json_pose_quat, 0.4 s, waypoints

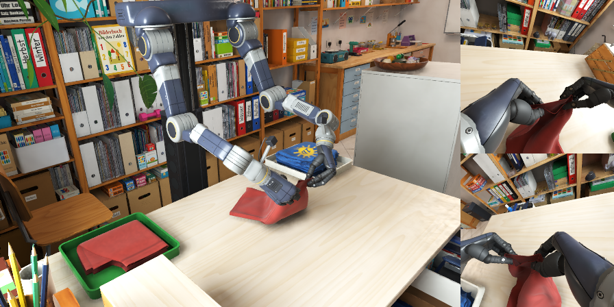R 583 -74 169, -19 82 -54, 93 -3 -37, 0, tips 14 40 125, 20 52 126, 6 52 128, -13 47 122, -28 49 110. L 587 3 168, -28 -74 -62, -93 4 37, 0, tips 15 -38 125, 22 -51 126, 2 -47 126, -13 -47 122, -27 -49 110. Base. Camera 1192 -884 717, -69 61 -38, 68 73 -5
{"right": {"position": [0.583, -0.074, 0.169], "rotation": [0.436, -0.686, -0.545, -0.206], "gripper": 0.000, "thumb": [0.014, 0.040, 0.125], "index": [0.020, 0.052, 0.126], "middle": [0.006, 0.052, 0.128], "ring": [-0.013, 0.047, 0.122], "little": [-0.028, 0.049, 0.110]}, "left": {"position": [0.587, 0.003, 0.168], "rotation": [0.409, 0.677, -0.592, 0.153], "gripper": 0.000, "thumb": [0.015, -0.038, 0.125], "index": [0.022, -0.051, 0.126], "middle": [0.002, -0.047, 0.126], "ring": [-0.013, -0.047, 0.122], "little": [-0.027, -0.049, 0.110]}, "base": [0.000, 0.000, 0.000]}

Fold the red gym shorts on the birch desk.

{"right": {"position": [0.586, -0.077, 0.167], "rotation": [0.436, -0.686, -0.544, -0.206], "thumb": [0.019, 0.074, 0.108], "index": [0.020, 0.033, 0.117], "middle": [0.005, 0.038, 0.120]}, "left": {"position": [0.589, 0.000, 0.166], "rotation": [0.409, 0.678, -0.592, 0.152], "thumb": [0.019, -0.072, 0.108], "index": [0.019, -0.031, 0.117], "middle": [0.005, -0.038, 0.121]}, "base": [0.000, 0.000, 0.001]}
